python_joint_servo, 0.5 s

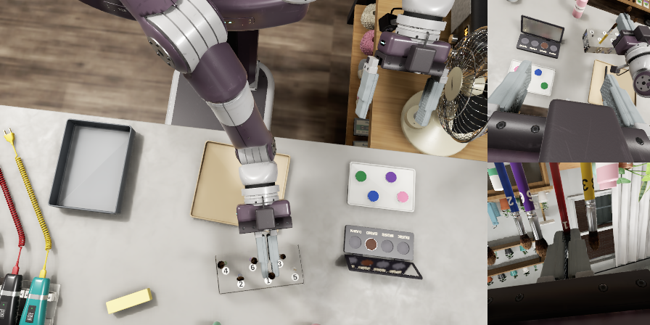R joints -52 72 30 54 44 -62 -17, 546 209 152, 96 23 -18, -24 97 -1, 8. L joints 81 8 40 132 -84 -53 7, 268 376 275, 79 -4 -61, 3 -99 11, 94. Torso joints 821. Camera 521 159 913, -21 -3 -98, -12 99 0
right.servo_j([-0.902, 1.250, 0.532, 0.948, 0.760, -1.076, -0.289])
right.gripper.move(0.008)
left.servo_j([1.415, 0.140, 0.692, 2.312, -1.467, -0.918, 0.129])
left.gripper.move(0.094)
torso.move(0.821)

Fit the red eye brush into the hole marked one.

right.servo_j([-0.902, 1.377, 0.495, 0.855, 0.760, -1.072, -0.290])
right.gripper.move(0.000)
